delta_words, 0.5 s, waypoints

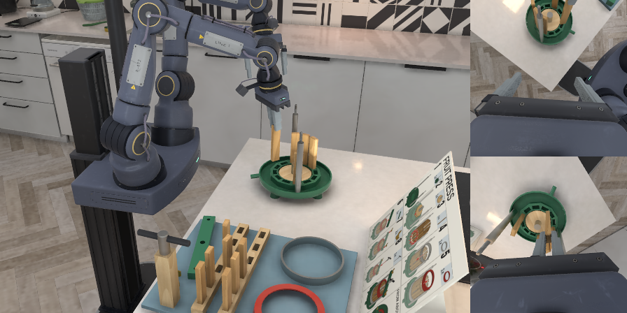R 111 589 1237, 15 99 8, -49 0 87, 10. L 99 514 1475, 10 91 -39, -97 -1 -26, 110. Base. Camera 789, -1 49 87, 100 1 0

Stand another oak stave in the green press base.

R right 32 down 19 away 42 cw 2 close 10 L right 0 B500500500
